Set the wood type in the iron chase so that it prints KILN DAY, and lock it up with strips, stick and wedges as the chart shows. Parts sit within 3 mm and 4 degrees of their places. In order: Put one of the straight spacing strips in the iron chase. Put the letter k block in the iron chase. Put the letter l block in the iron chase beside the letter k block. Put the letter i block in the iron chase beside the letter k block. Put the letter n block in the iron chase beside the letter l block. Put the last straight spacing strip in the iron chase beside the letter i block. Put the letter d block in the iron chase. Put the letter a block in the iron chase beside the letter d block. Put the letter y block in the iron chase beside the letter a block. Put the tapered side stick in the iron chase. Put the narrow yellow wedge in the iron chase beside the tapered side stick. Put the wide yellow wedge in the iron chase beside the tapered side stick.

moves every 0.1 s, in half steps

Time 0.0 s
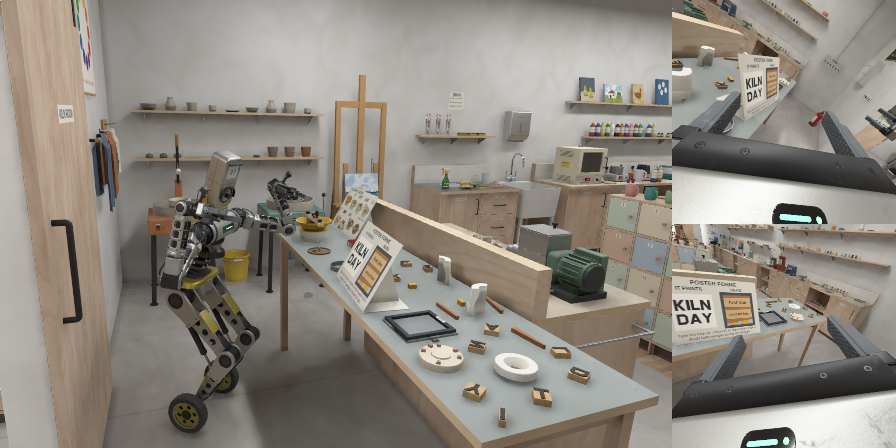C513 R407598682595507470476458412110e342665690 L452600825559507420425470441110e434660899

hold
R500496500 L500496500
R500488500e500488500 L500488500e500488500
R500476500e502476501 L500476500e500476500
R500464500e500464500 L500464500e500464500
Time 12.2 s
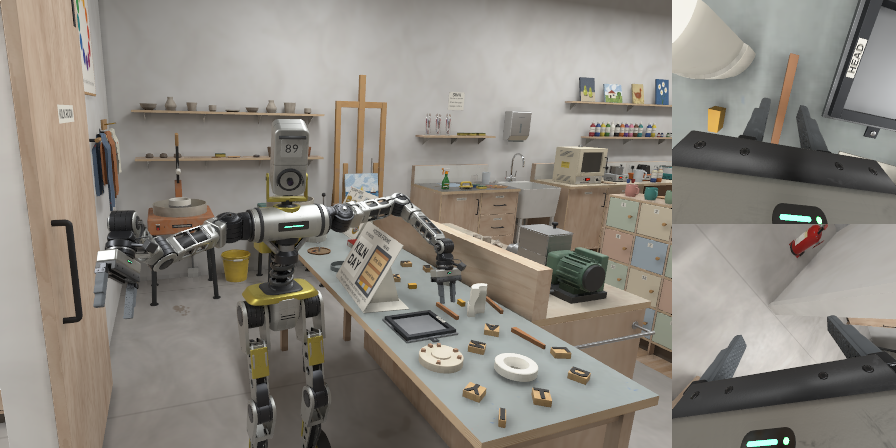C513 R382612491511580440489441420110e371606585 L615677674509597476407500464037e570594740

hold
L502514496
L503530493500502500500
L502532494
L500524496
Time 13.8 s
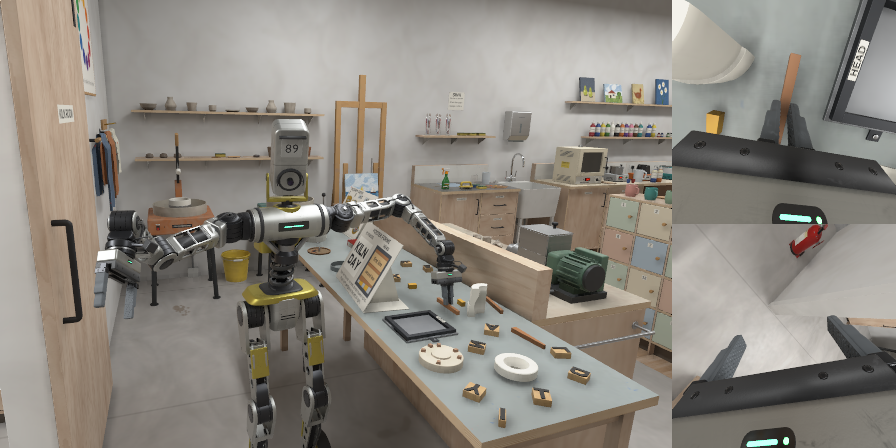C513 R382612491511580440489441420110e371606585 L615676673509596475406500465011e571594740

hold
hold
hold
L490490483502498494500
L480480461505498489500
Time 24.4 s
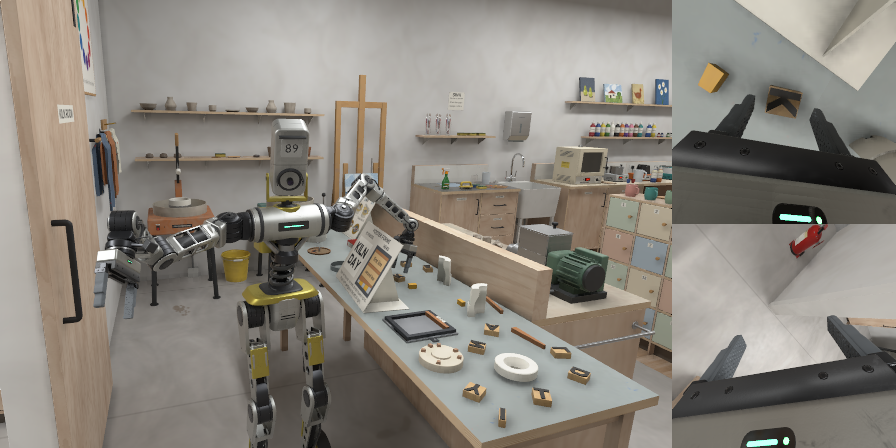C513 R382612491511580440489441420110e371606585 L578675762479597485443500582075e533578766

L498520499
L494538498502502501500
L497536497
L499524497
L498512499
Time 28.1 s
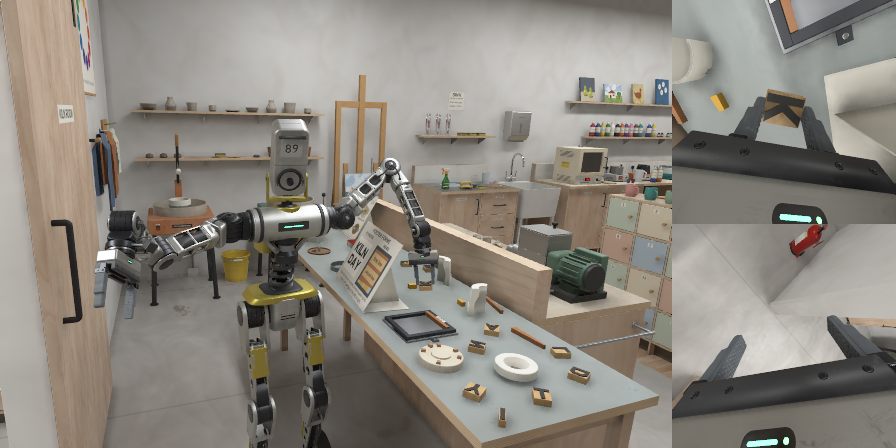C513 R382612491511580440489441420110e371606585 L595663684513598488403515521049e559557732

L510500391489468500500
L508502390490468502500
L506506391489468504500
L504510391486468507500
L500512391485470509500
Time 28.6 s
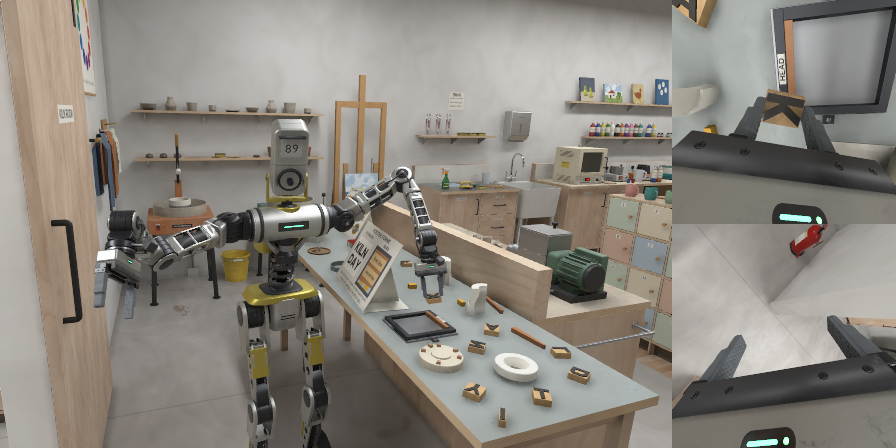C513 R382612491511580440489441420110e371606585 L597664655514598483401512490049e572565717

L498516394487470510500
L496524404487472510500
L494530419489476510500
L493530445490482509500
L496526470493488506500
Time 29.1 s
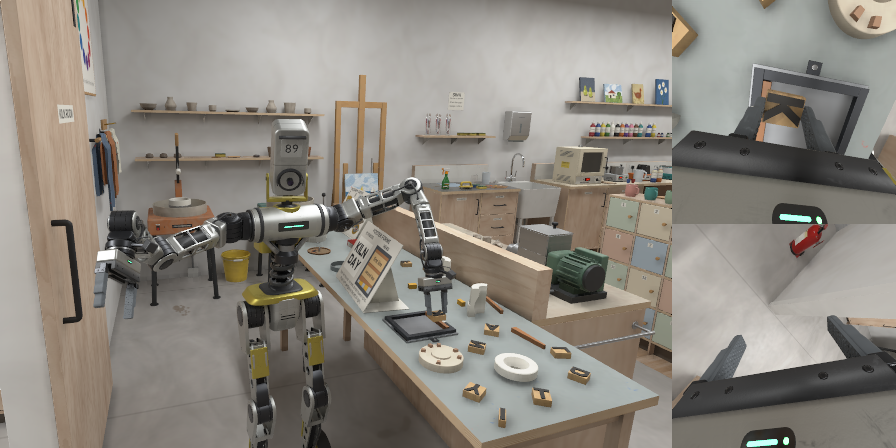C513 R382612491511580440489441420110e371606585 L595671632510597477406501467049e578573700

L498514488497494503500
hold
hold
hold
L498514499
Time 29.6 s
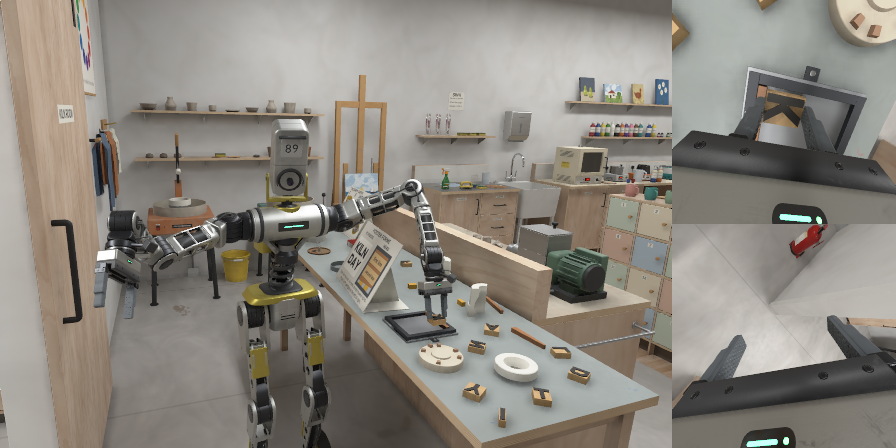C513 R382612491511580440489441420110e371606585 L595673631509597476407500464049e578574698

L499528497500502500500
L501530498
L502524501
L504516502
L507510503
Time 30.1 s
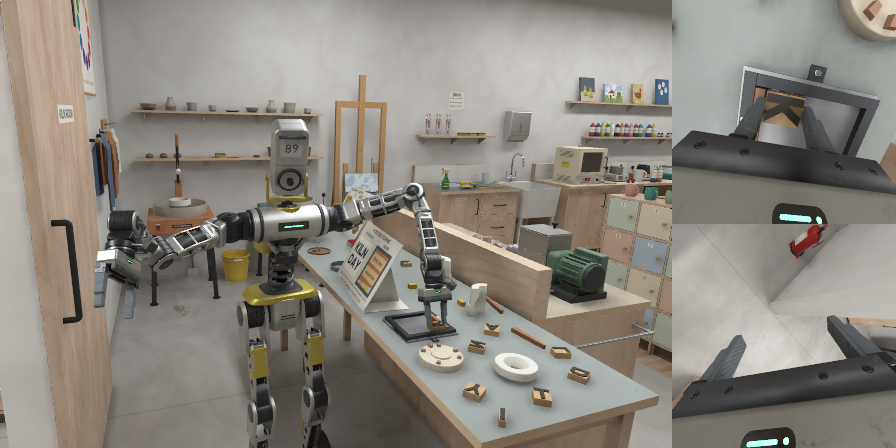C513 R382612491511580440489441420110e371606585 L595680631509597476406500465049e579576694

hold
hold
hold
L500500500500500500510
L500500500500500500505
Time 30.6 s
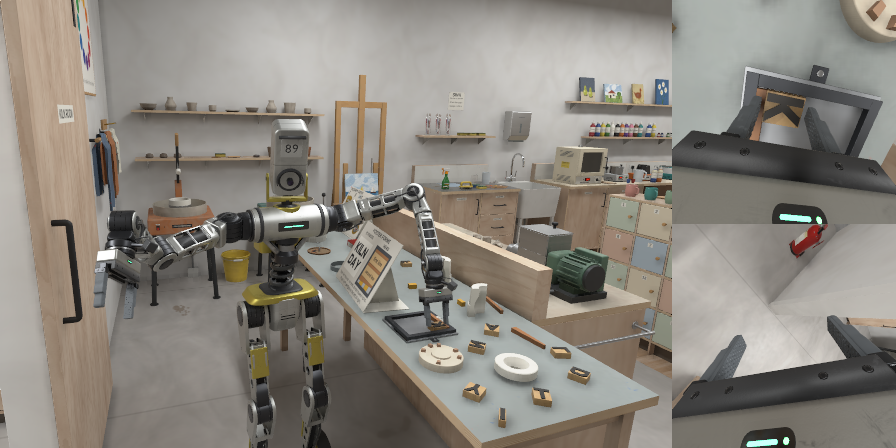C513 R382612491511580440489441420110e371606585 L596680631509597476406500465057e579577695

hold
hold
L500488500
L500466500
L504450500500500496516
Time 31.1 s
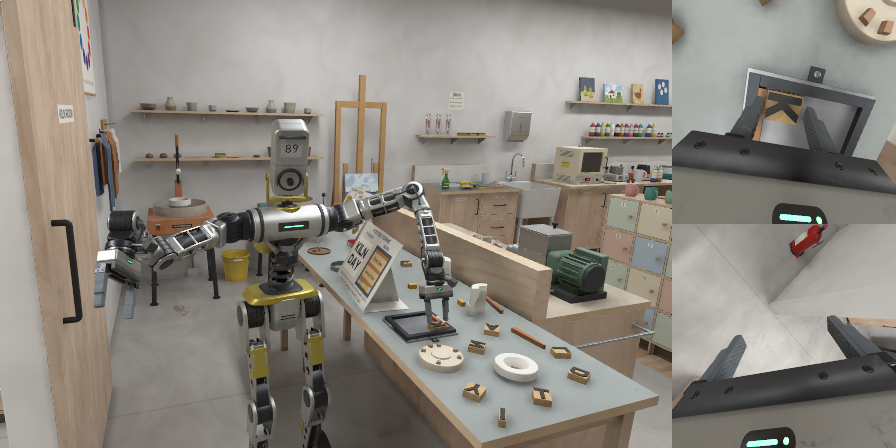C513 R382612491511580440489441420110e371606585 L596675631509597475406500465057e579575696

L512446497495498487500
L524440489492498479500
L532428481490498474500
L533416475490498474500
L528412471491496476500e470448494
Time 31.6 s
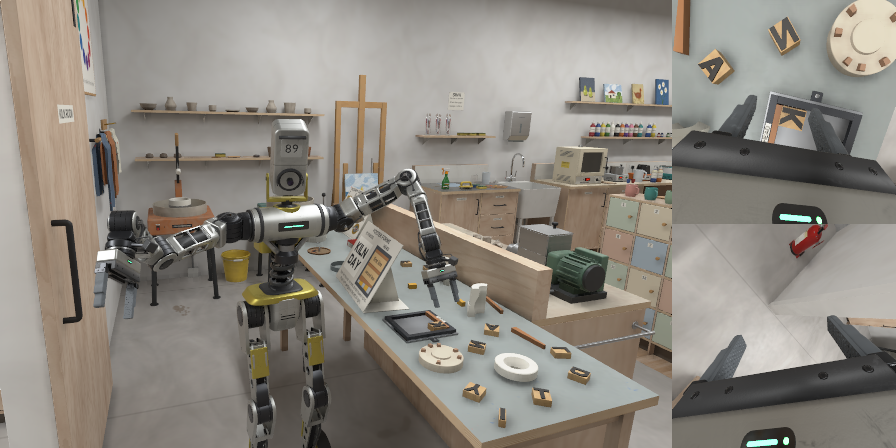C513 R382612491511580440489441420110e371606585 L603657627529590468409516463070e573564699

L524414465493496482500e475458493
L519414460494498484500e487480505
L513416460497500488500e491488505
L507418459499500493500e491486496
L502422460e498496495
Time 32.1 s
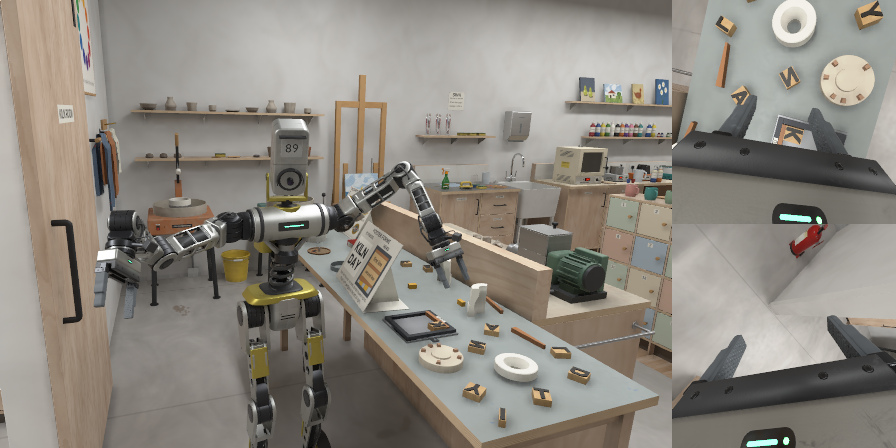C513 R382612491511580440489441420110e371606585 L607634616539585465411525461070e569557699

L502432466e502504496
L505454478502500501500e501502494
L504478491
L501496498
hold
hold
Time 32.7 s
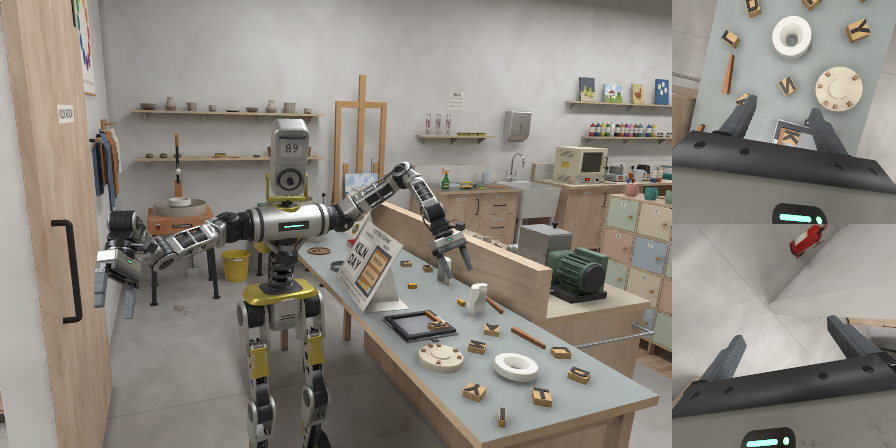C513 R382612491511580440489441420110e371606585 L607626612539586466411525461070e569557698

B504500502
B514500506
B528500512
B542501518
B553501523
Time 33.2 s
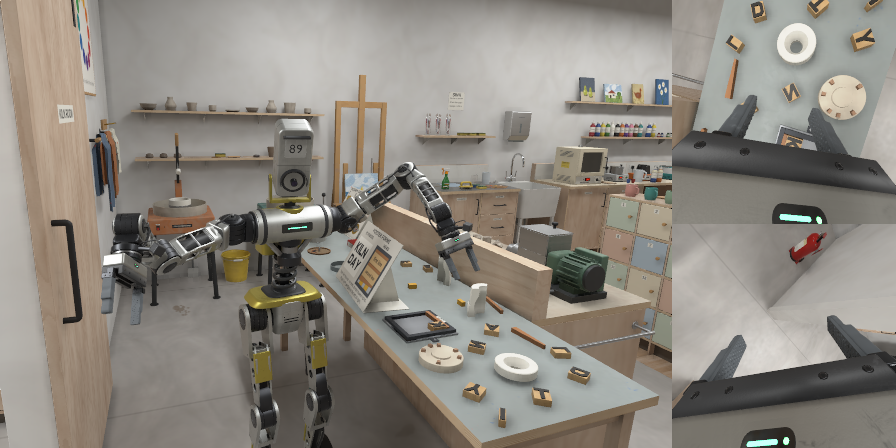C513 R393612480513579441491441420110e379606573 L614626608540586467413525458070e573557692

R503502497 L503502499 B559501526
B560501526
B557502525
B550501522
B539501517
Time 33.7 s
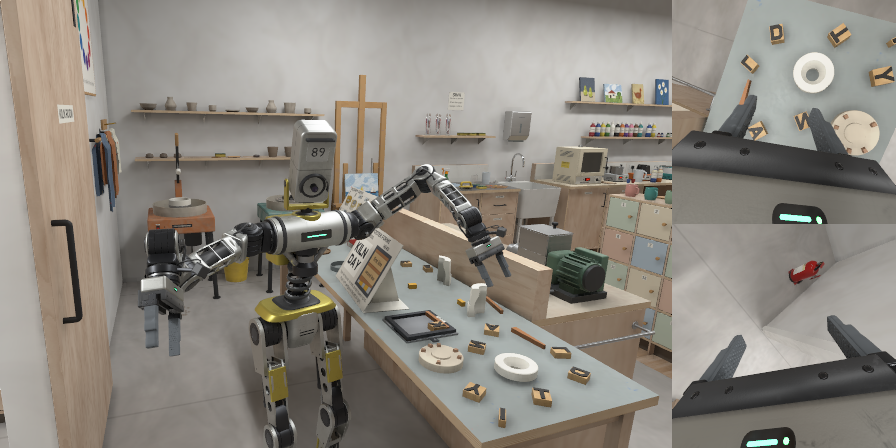C513 R428612448518580442499442419110e405606540 L636626597543586471417525450070e587557677

R497498503 L497498501 B525500511
hold
B501500501
B499500500
B502500501
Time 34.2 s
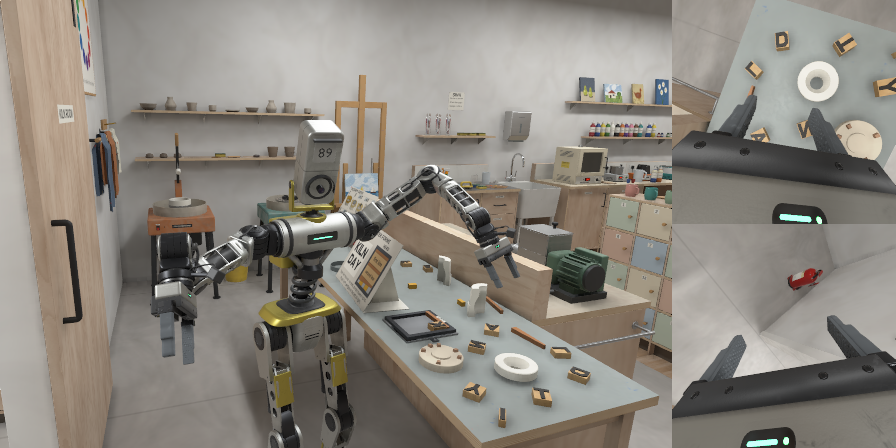C513 R435612443519579442500441419110e411606534 L640626595543586472418525448070e590557674

B504500501
B505500502
B506500502
B506500503
B507500503
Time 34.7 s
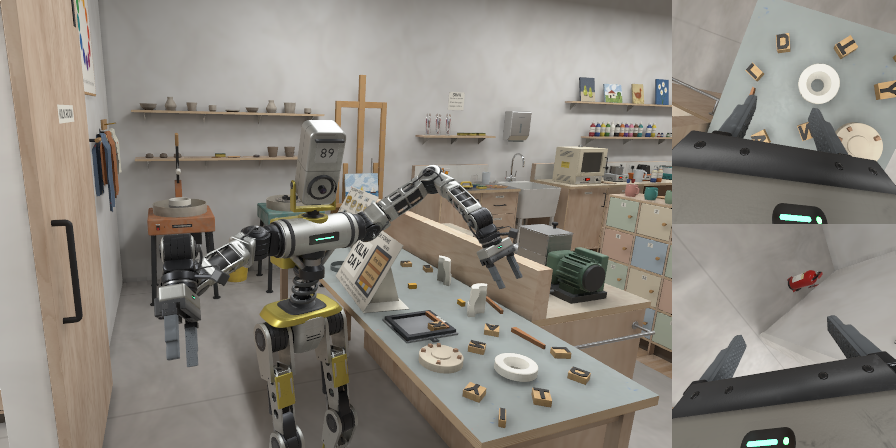C513 R438612440520580443501441419110e413606531 L642626594543586472418525448070e591557672

B508500503
B508500503
B509500504
B509500505
B510500505
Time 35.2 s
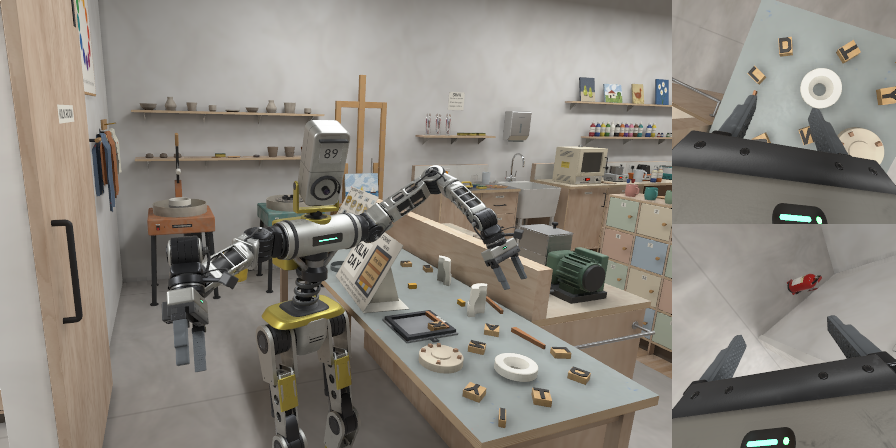C513 R443612436521580443502441419110e417606527 L645626593544586473419525447070e594557670

B510500504
B511500504
B511500505
B511500505
B511500505
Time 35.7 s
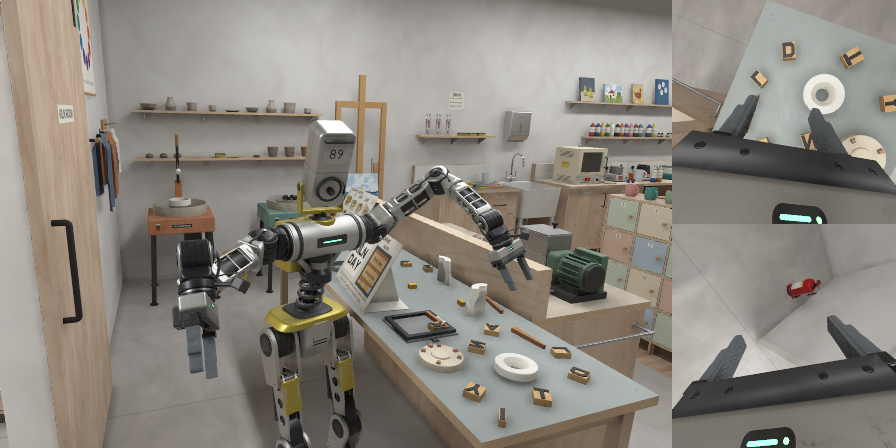C513 R450612431521580443504441419110e423606521 L650626591544586474420525445070e597557668

B511500505
B510500505
B510500504
B510500504
B511500504
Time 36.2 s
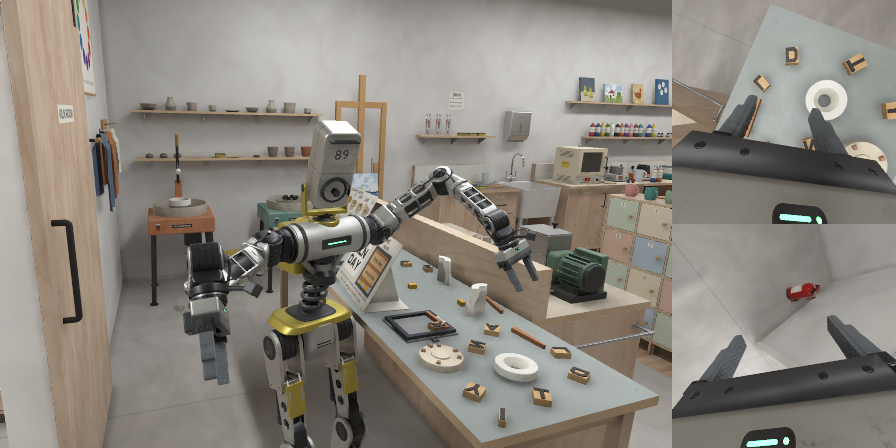C513 R456612426522580444505441419110e428606516 L653626589545586474421525444070e599557665

B510500504
B509500504
B508500504
B508500504
B508501503
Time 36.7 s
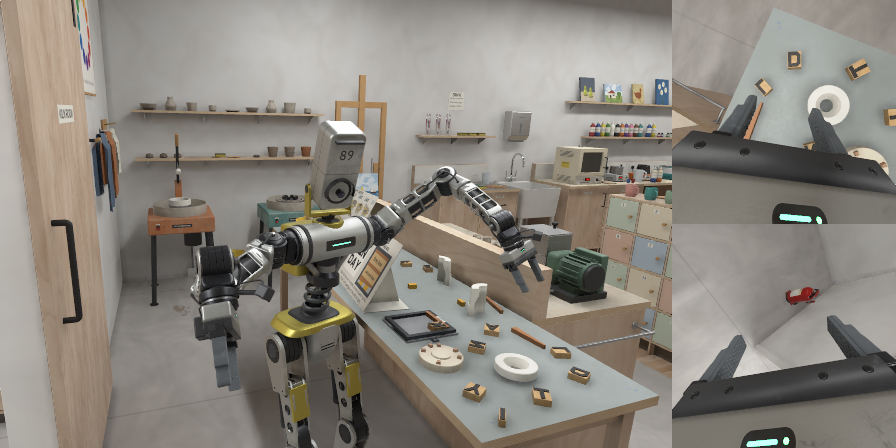C513 R463612422523580444506441419110e433606511 L657626588545586475422525443070e602557663

B507501503
B506500503
B505499502
B504500501
B503500501
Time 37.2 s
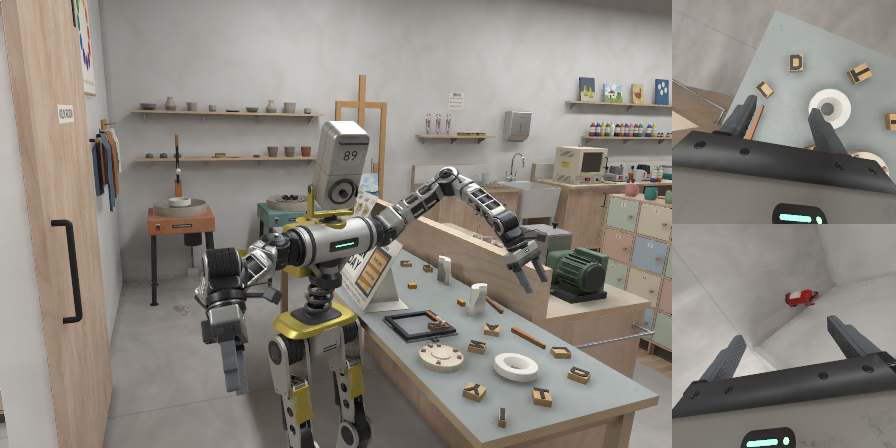C513 R467612419524580444507441419110e436606508 L660626587545586476422525442070e604557662

hold
hold
hold
hold
hold
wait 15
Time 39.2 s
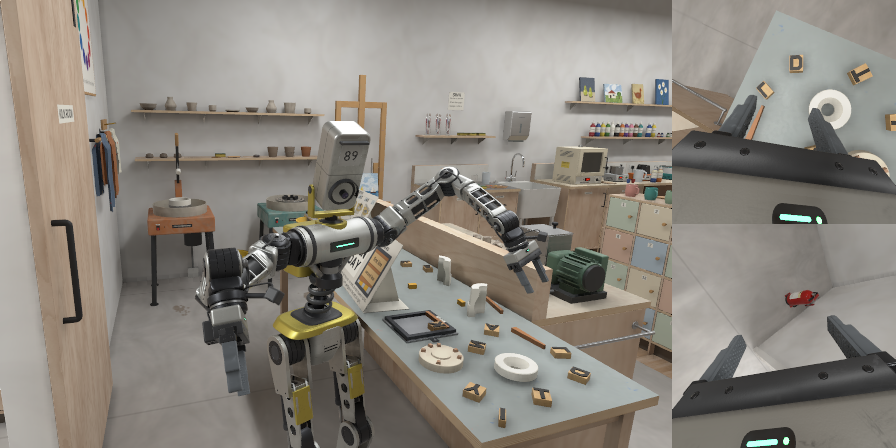C513 R467612419524580444507441419110e436606508 L660626587545586476422525442070e604557661

B499500504
B495500515
B490500533
R503498503 L500500504 B485499549
R506498502 L501500507 B482499560
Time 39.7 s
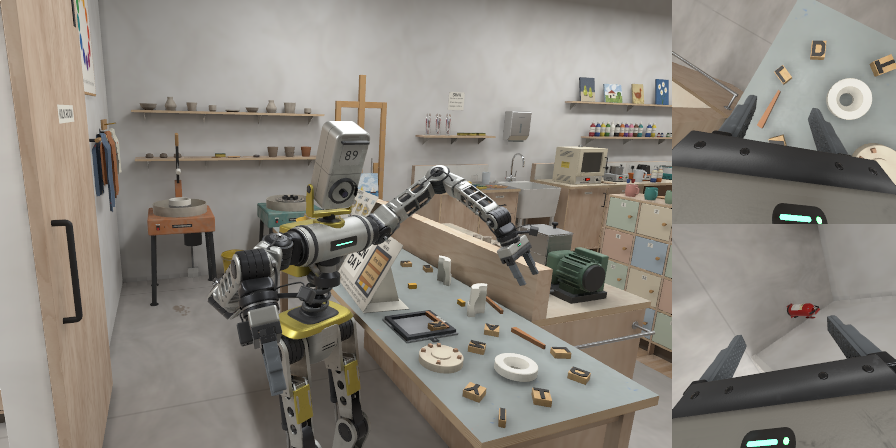C513 R487612421530580447516441421110e444606506 L660626609548586481429525434070e598557674

B481499565
B482499563
B484499555
R498500499 B487499542
B493500524
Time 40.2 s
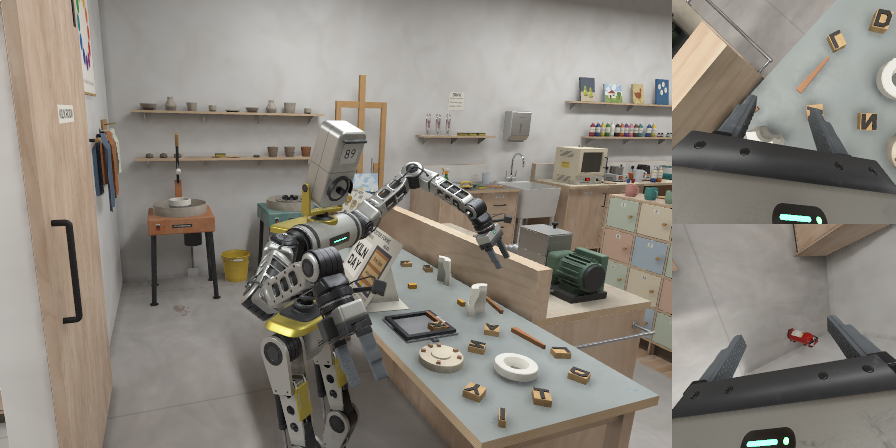C513 R520612429539580454530441425110e464606504 L654626646551586490443524422070e578557701

R496500498 L500500496 B498500509
R497502497 L501500494 B501500507
B502500514
B503500525
R504498502 L503502503 B503500534
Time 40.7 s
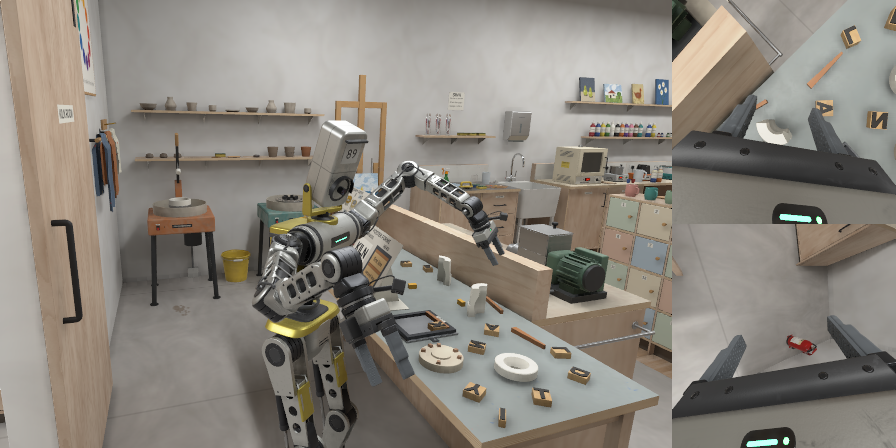C513 R533612431542579456535441427110e470606503 L653626657551586493448525418070e574557706

B504500542
L499500502 B505500549
R502500501 B506501556
B506501563
L501502503 B507500568
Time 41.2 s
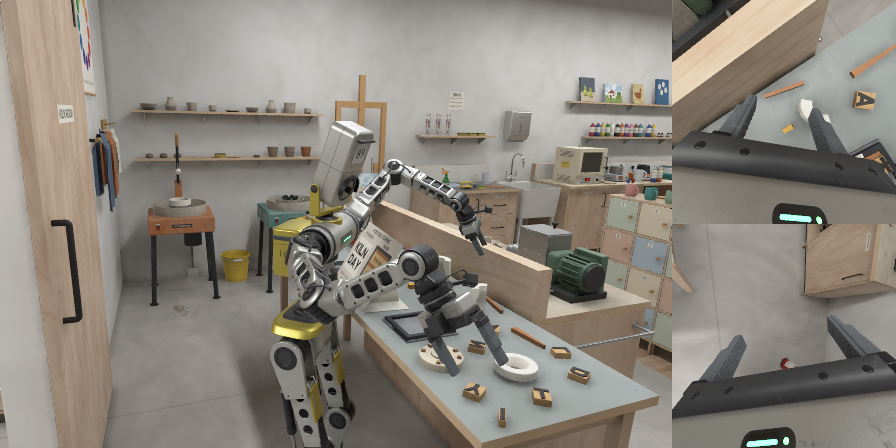C513 R576612444550580466549441436110e498606502 L647626690551586504466525409070e561557721

R501500503 B507500573
B508501577
B508501580
L499500502 B508501583
B508500584
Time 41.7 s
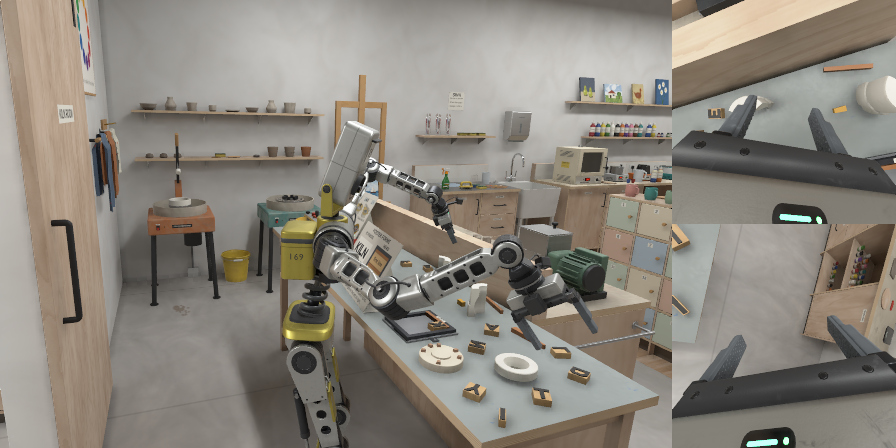C513 R631612478558580482566442453110e538606510 L627626733548586519493525403070e536557737

B509500584
B509500583
B508501581
B508501578
B507501575
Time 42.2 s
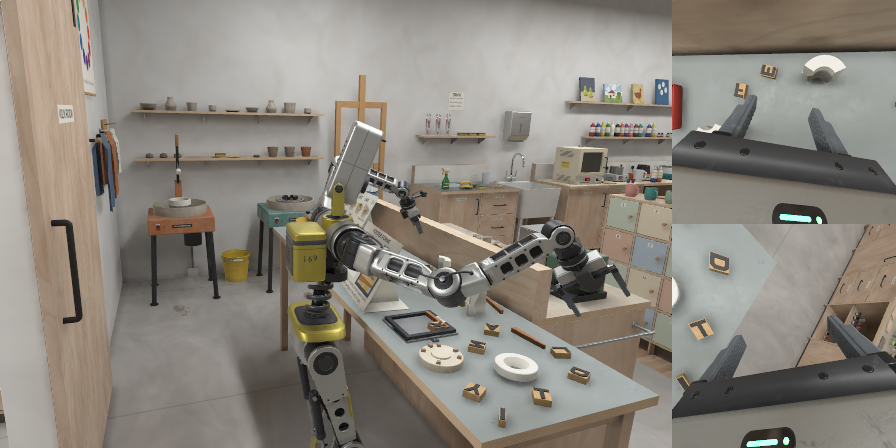C513 R671612522560580498576441473110e577606530 L598626766541586531520524405070e506557747

B507501571
B506500565
B506500559
R499500497 B505500552
L503500499 B505500545
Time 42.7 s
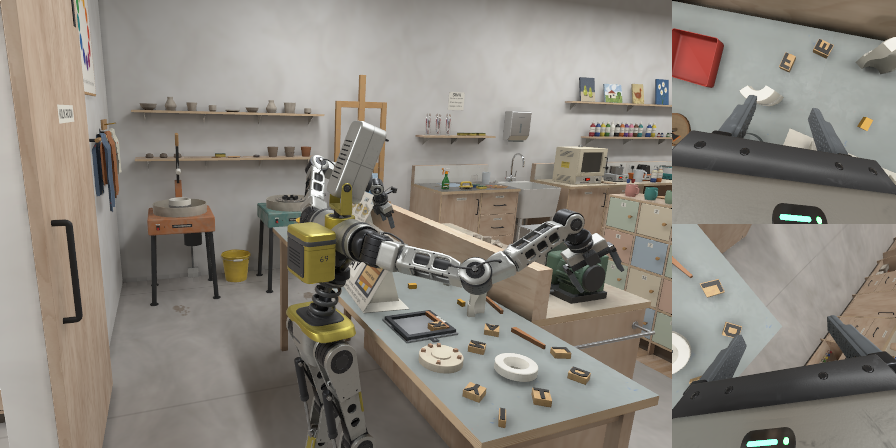C513 R696612570559580513581441492110e601606553 L564626789532586540543524413070e482557747

B504500537
R501500498 B503500529
B502500520
R499498497 B501500511
R500500496 L503500499
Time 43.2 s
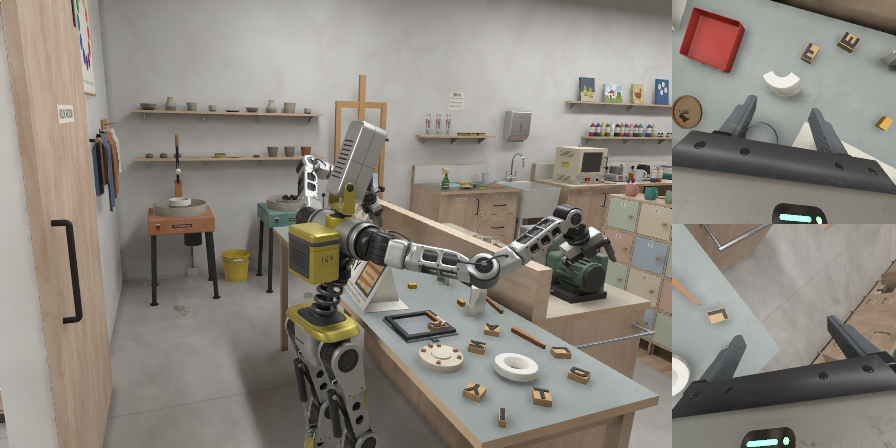C513 R701612586558580518581441499110e609606564 L553626794529586543550525417070e473557746

hold
hold
L500500500
hold
hold
R497516503494492499500
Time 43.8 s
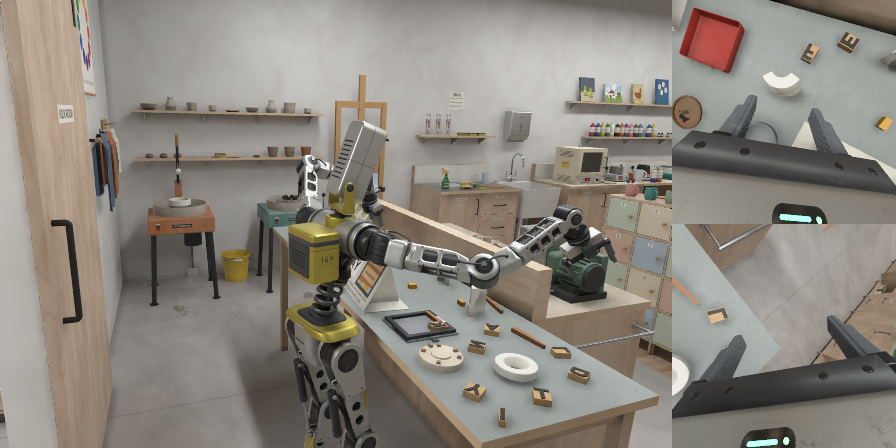C513 R701612586558580518581441500110e609606563 L553626794529586543550525417070e473557746

R493532506486484498460
R492544509479478498460
R491548511477476499460
R491552511474474500481
R492552509476474500500
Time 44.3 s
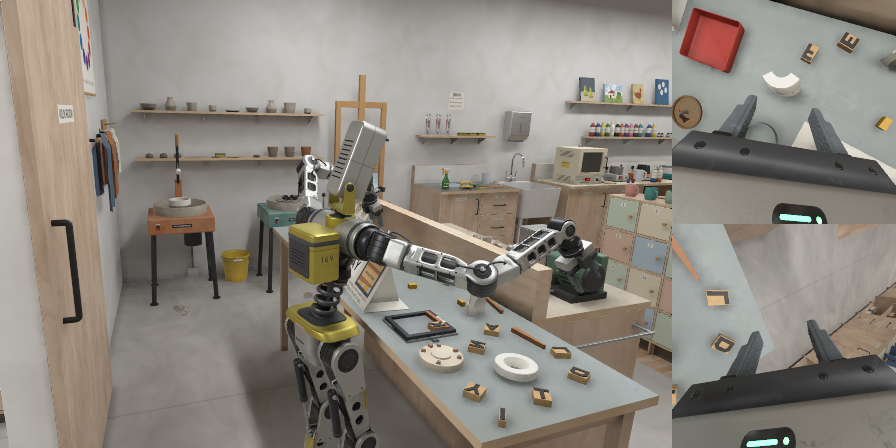C513 R699624589556582514577443529061e607611560 L553626794529586543550525417070e473557746

R492552509476474500500
R490552509476472500500
R490552509478472501500
R491552507478472501500
R489552506478472501500
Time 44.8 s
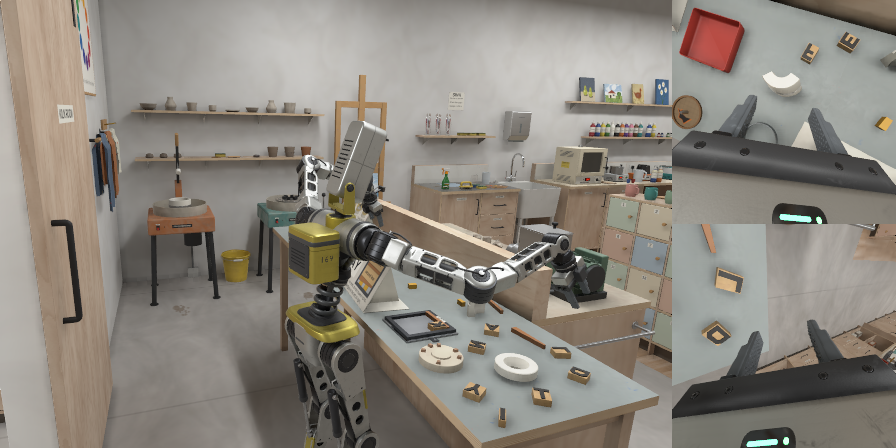C513 R696637590553584510567451556061e605614558 L553626794529586543550525417070e473557746

R489550506478472501500
R489550506479472504500
R489550506479472504500
R489552506479470504500
R488548503481470505500
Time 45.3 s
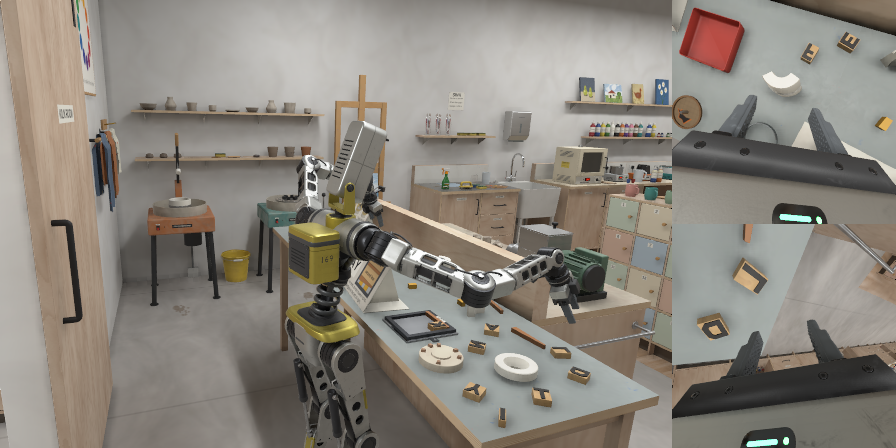C513 R693651592549587506550467580061e604617556 L553626794529586543550525417070e473557746

R487548505481470505500
R487548505481470505500
R487550505480470506500
R487548505482470507500
R487548505482470505500
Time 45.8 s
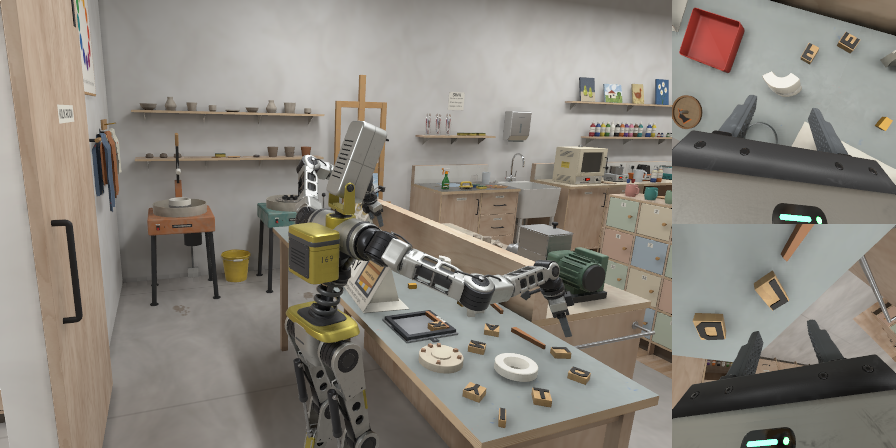C513 R690665593542591502524486596061e603620557 L553626794529586543550525417070e473557746

R488546503482470505500
R490544502484472506500
R494538504487476505500
R497528503491482505500
R500518500494488504500
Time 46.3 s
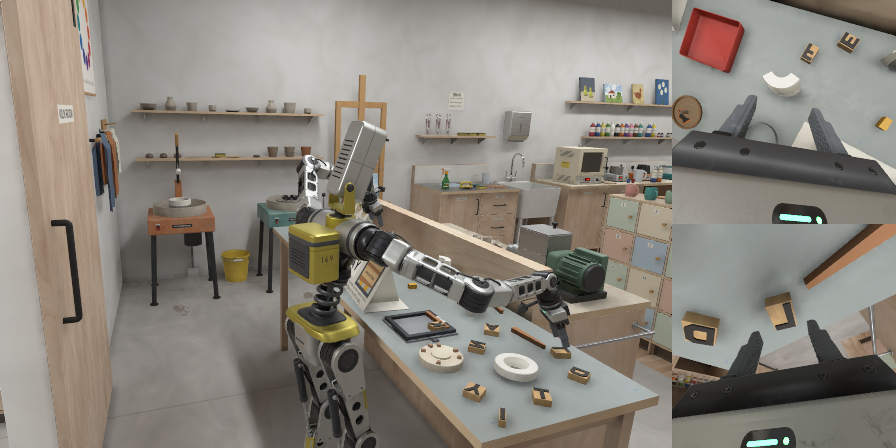C513 R688675594538593500503499600061e604622559 L553626794529586543550525417070e473557746

hold
hold
R500500500
hold
R500504500
R503520499498500499500
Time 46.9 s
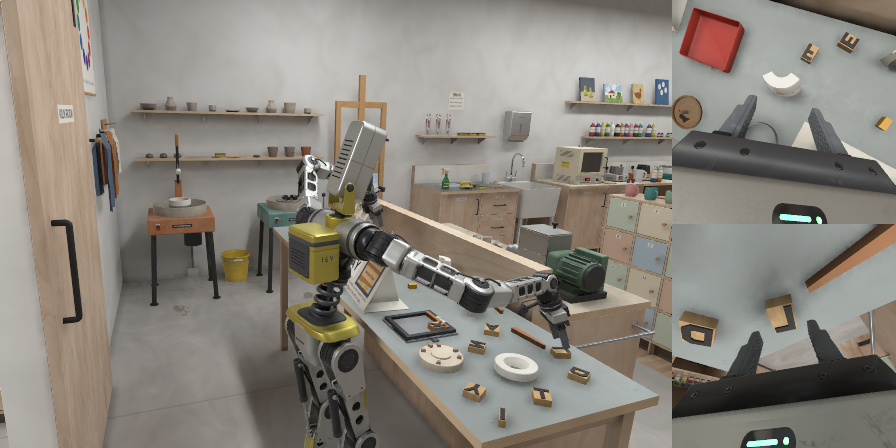C513 R688676594537593500501500600061e604622560 L553626794529586543550525417070e473557746

R506536501
R506536502
R504524502
R503512499
R501504498
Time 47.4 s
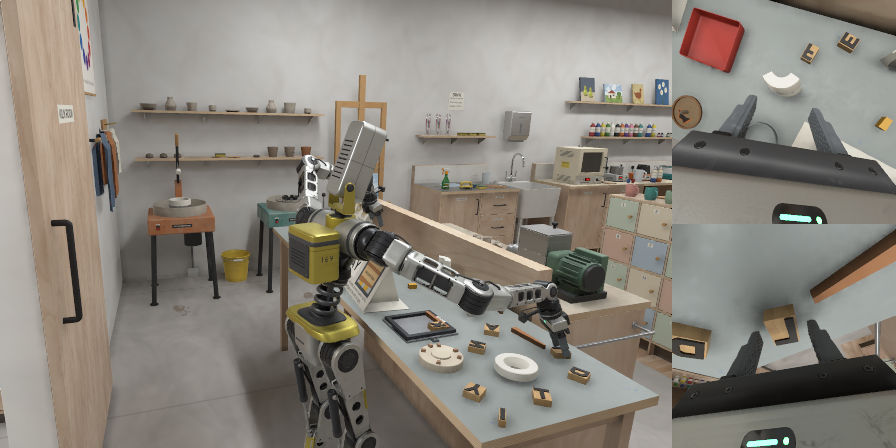C513 R689683594538593499501500600061e604625562 L553626794529586543550525417070e473557746

hold
R500498500500498500460
R500498500500498500460
R500500500500500500460
R500500500500502500464
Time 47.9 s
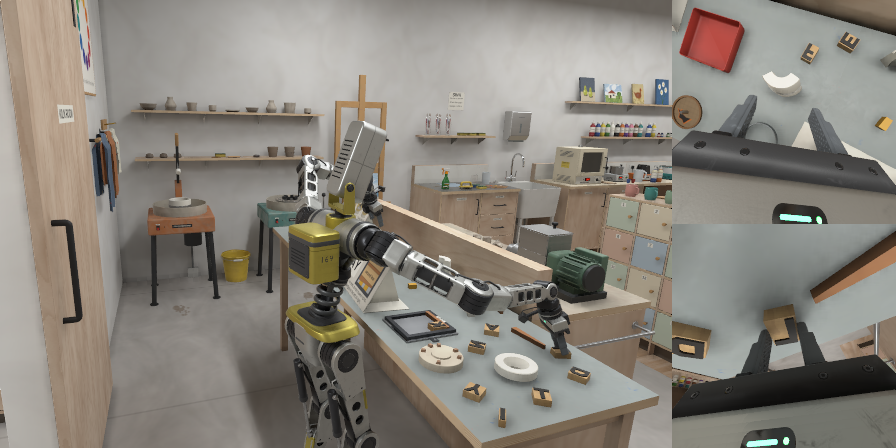C513 R689683594538593499500500600036e604625562 L553626794529586543550525417070e473557746

R500494500
R500466500
R500438500
R500450500
hold
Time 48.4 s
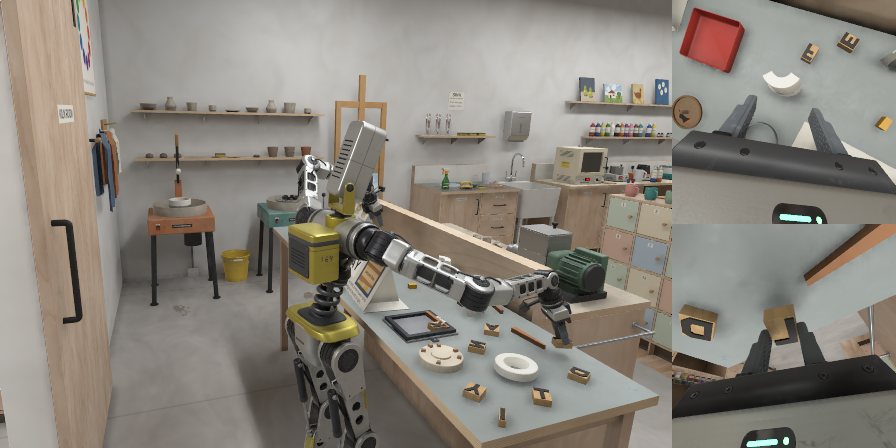C513 R689673594538593499501500600036e605622561 L553626794529586543550525417070e473557746

hold
hold
R492490503505508498500
R482482505509520495500
R472482505512528497500e483502473
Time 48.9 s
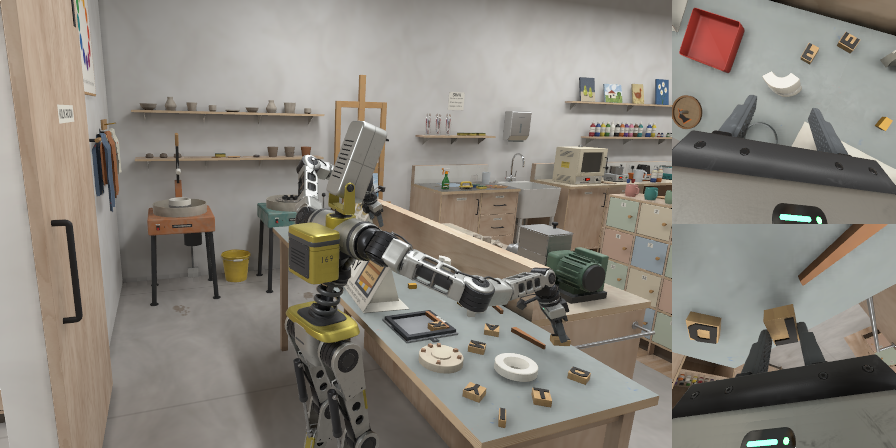C513 R687671595540592499510496599036e604621558 L553626794529586543550525417070e473557746

R464486508515532496500
R460488511517534496500
R460490511517534496500
R460492511516536498500
R458492512516536498500
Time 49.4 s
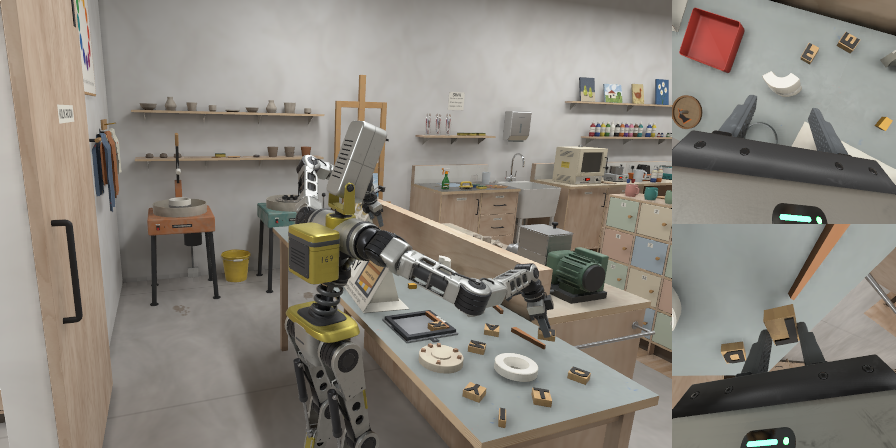C513 R677668597542591500537482591036e599620551 L553626794529586543550525417070e473557746

R458492512516534498500
R455494513518534499500
R455496513517534501500
R455496513517534501500
R456496516517534501500
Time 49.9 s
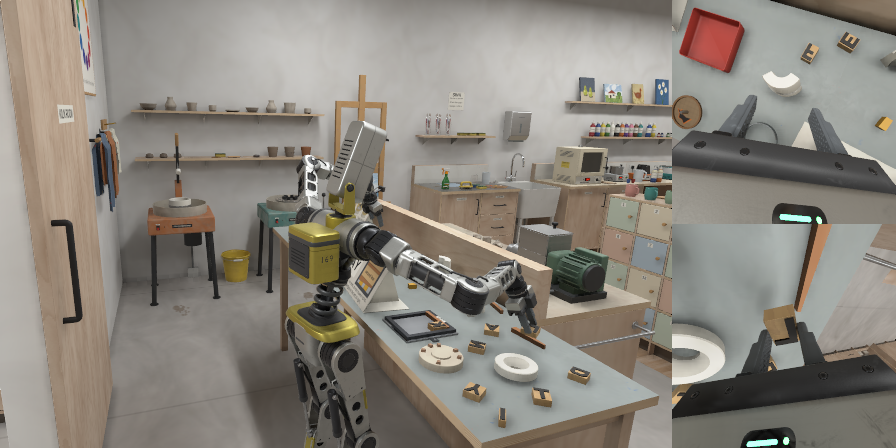C513 R664667601543590501565468569036e595618545 L553626794529586543550525417070e473557746

R454496515516536503500
R454498515516536503500
R454496515516536503500
R452498516515534505500
R451498518515534506500
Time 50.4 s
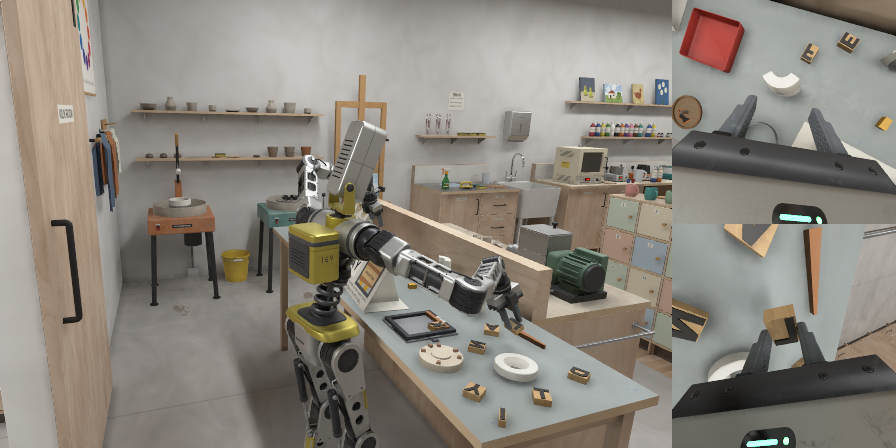C513 R651666605541591500584462539036e594616543 L553626794529586543550525417070e473557746

R452500520513536506500
R452500520513536506500
R452500520512534507500
R451500522514534508500
R450500524512536507500
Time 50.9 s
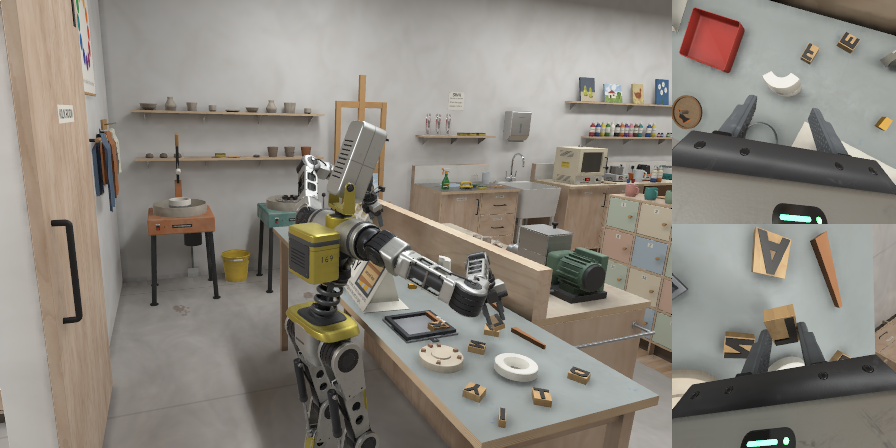C513 R640666610536593499593465509036e594619544 L553626794529586543550525417070e473557746

R450502524511536509500
R450502524510536511500
R451502527510536513500
R450502529508536512500
R450502530506536511500
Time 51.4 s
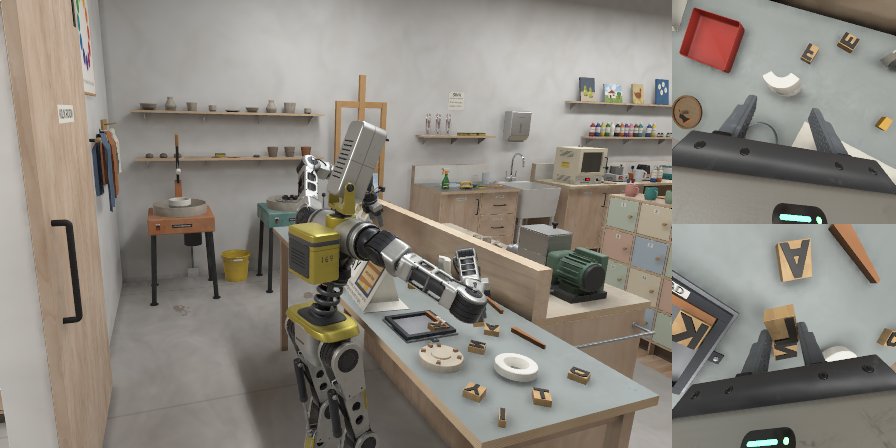C513 R625666618525597497593476471036e596626550 L553626794529586543550525417070e473557746

R450502530505534513500e516520533
R452504531504534515500e521506533
R453504532502534516500e523498532
R453502534502536516500e523496536
R452502536501536518500e523496536
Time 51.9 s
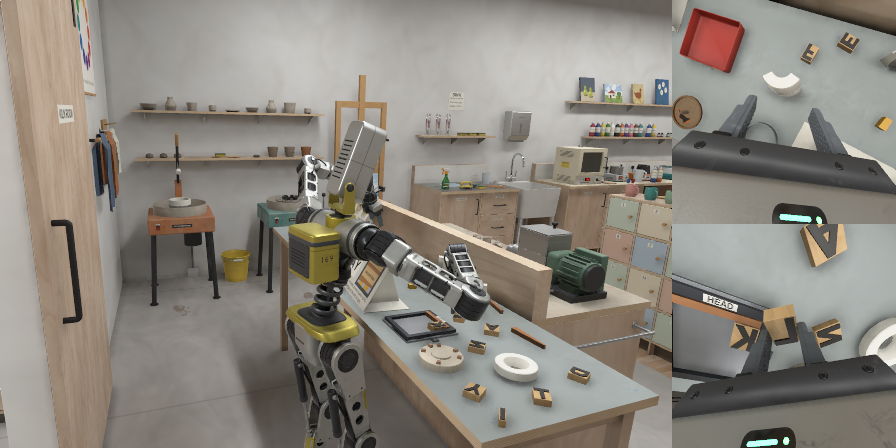C513 R612667627510599494581489442036e601628559 L553626794529586543550525417070e473557746

R452504536501534518500e521496537
R454504537498532519500e522494540
R453504538496532520500e524488541
R455504539496532520500e521488542
R455506537493532521500e519488541
